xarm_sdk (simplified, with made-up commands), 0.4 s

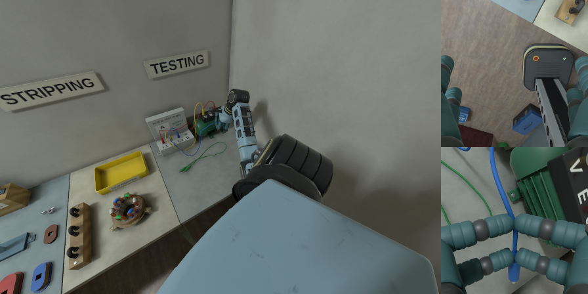R 436 -566 146, 48 -3 -88, 58 -74 34, 0, tips 19 -7 108, 19 7 108, -19 8 108, -19 -8 108. L 474 308 291, 0 0 -100, 0 -100 0, 112, tips 19 66 131, 19 -66 131, -19 -66 131, -19 66 131. Base. Head -57 49. Camera 96 -65 663, 36 -55 -76, -84 -55 0
right.set_servo_cartesian([435.7, -566.5, 146.1, 158.7, -19.8, 45.8])
right.set_gripper_position(0)
right.move_thumb(18.6, -7.5, 108.1)
right.move_index(18.6, 7.3, 108.1)
right.move_middle(-18.6, 8.1, 107.7)
right.move_ring(-18.6, -8.1, 107.7)
left.set_servo_cartesian([474.1, 308.4, 291.2, 179.9, 0.1, 0.0])
left.set_gripper_position(850)
left.move_thumb(18.6, 66.1, 131.0)
left.move_index(18.6, -66.1, 131.0)
left.move_middle(-18.6, -66.1, 131.0)
left.move_ring(-18.6, 66.1, 131.0)
base.move(0.0, 0.0, 0.0)
head.move(-56.8, 49.1)

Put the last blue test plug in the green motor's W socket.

right.set_servo_cartesian([448.6, -606.4, 180.6, 152.3, -34.3, 35.2])
right.move_thumb(18.5, 0.0, 102.8)
right.move_index(18.6, -5.6, 97.9)
right.move_middle(-18.6, -4.1, 97.9)
right.move_ring(-18.6, 4.1, 97.8)
left.set_servo_cartesian([474.2, 308.5, 291.1, 179.9, 0.1, 0.0])
base.move(-0.1, -0.1, 0.0)
